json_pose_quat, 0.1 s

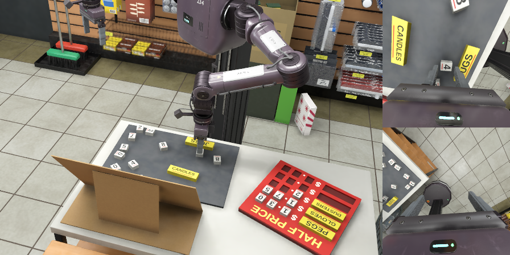R 463 -202 331, 0 0 -100, 0 -100 0, 110. L 330 297 51, 0 0 -100, -72 -70 0, 40. Base. Camera 1156 1171 1084, -52 -59 -62, -77 63 5
{"right": {"position": [0.463, -0.202, 0.331], "rotation": [0.000, 1.000, 0.000, -0.001], "gripper": 0.110}, "left": {"position": [0.330, 0.297, 0.051], "rotation": [0.002, -0.922, 0.388, 0.002], "gripper": 0.040}, "base": [0.000, 0.000, 0.000]}

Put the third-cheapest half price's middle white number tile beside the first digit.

{"right": {"rotation": [0.000, 1.000, 0.000, 0.000]}, "left": {"position": [0.330, 0.297, 0.044]}}
